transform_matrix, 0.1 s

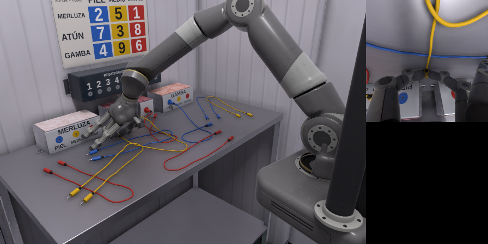R 700 320 7, 43 15 -89, -16 98 9, 5, tips 0 -16 158, 30 122 159, 0 12 160, -30 122 159. Base. Camera -266 682 475, 76 -52 -39, -58 -82 -2
matrix: -0.886 -0.163 0.434 0.700 -0.107 0.983 0.149 0.320 -0.451 0.086 -0.888 0.007; gripper: 0.005; thumb: 0.000 -0.016 0.158; index: 0.030 0.122 0.159; middle: 0.000 0.012 0.160; ring: -0.030 0.122 0.159
base: 0.000 0.000 0.000

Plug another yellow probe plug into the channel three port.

matrix: -0.886 -0.163 0.435 0.700 -0.107 0.983 0.150 0.320 -0.452 0.086 -0.888 0.008; gripper: 0.000; thumb: 0.000 -0.007 0.152; index: 0.030 0.113 0.167; middle: 0.000 -0.002 0.151; ring: -0.030 0.112 0.167
